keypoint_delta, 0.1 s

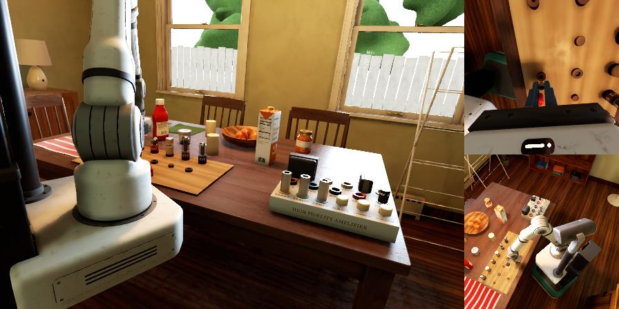R -316 325 906, 0 100 0, 40 0 91, 11. Base. Camera 400, 2 32 95, 100 -6 0

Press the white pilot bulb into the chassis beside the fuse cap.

R515449497505500509496500490 B500500500
